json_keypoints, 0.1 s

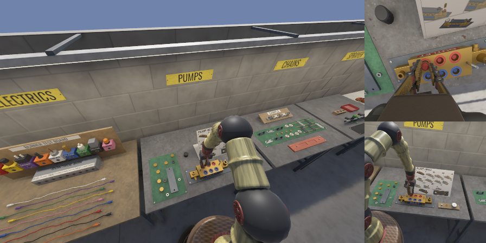R 559 51 96, 0 0 -100, 18 -98 0, 22. Base. Camera 64 199 1058, 72 5 -69, 7 -100 0
{"arm": {"points": [559.4, 51.6, 215.9, 555.3, 71.8, 95.9, 563.1, 30.5, 96.0]}, "base": [0.0, 0.0, 0.000]}

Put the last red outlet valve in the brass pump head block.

{"arm": {"points": [557.6, 51.2, 214.5, 554.3, 69.3, 94.5, 561.2, 32.6, 94.6]}}
